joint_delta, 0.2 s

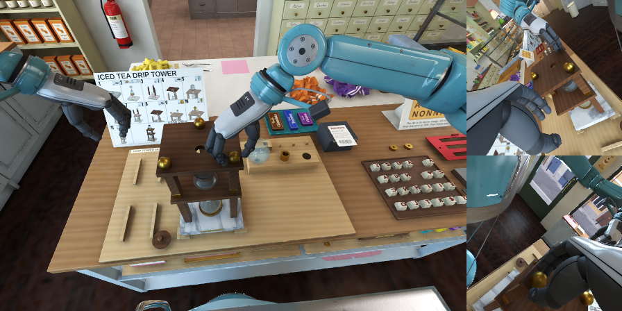R joints 90 35 -83 106 110 -63 -36, 389 -37 1107, -1 2 -100, -21 98 2, 32, tips 15 24 124, 23 71 125, 6 71 125. L joints 95 60 -86 99 114 -65 -40, 466 231 1123, 0 0 -100, -26 97 0, 36, tips 16 -21 124, 24 -72 125, 6 -72 125. Torso joints 392. Base. Camera 118 -7 1442, 63 -6 -78, -10 -100 0

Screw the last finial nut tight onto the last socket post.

R481415531366593333225501t500500500i500500500m500500500 L500500500500501500499499t501501500m500500500
